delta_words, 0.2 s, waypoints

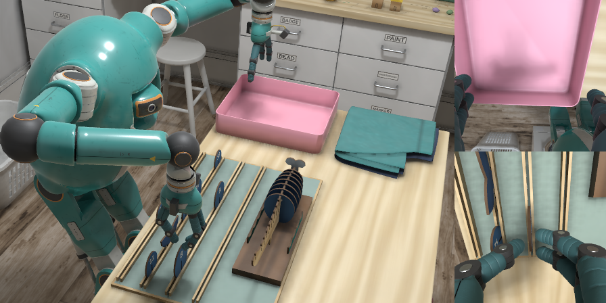R -64 949 1042, -1 100 0, 95 0 -33, 12, tips 0 -15 145, 12 14 147, -12 14 146. L 128 873 1728, 1 100 0, -34 0 -94, 126, tips 0 75 145, 12 -74 147, -12 -74 147. Base. Camera 1062, 2 57 82, 100 -4 0

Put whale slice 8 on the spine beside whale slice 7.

R left 1 down 7 near 1 tipaway 1 open 1t500500500i500500500m500500500 L right 0 B500500500
